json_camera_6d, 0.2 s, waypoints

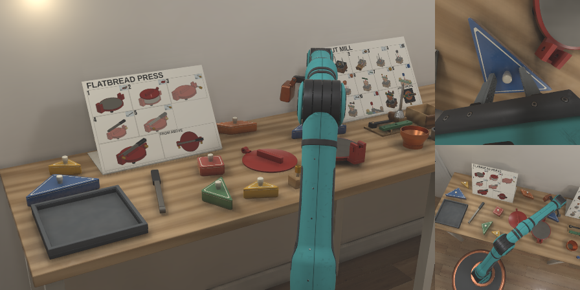R 360 -90 1953, 2 92 39, -39 36 -84, 46. Base. Camera 1593, -2 -92 -39
{"arm": {"position": [0.360, -0.090, 1.953], "rotation": [0.919, 0.137, -0.369, -0.393, 0.364, -0.844], "gripper": 0.046}, "base": [0.000, 0.000, 0.000]}

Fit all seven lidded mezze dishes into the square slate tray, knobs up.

{"arm": {"position": [0.360, -0.089, 1.952], "rotation": [0.919, 0.136, -0.369, -0.393, 0.363, -0.845], "gripper": 0.006}, "base": [0.000, 0.000, 0.000]}
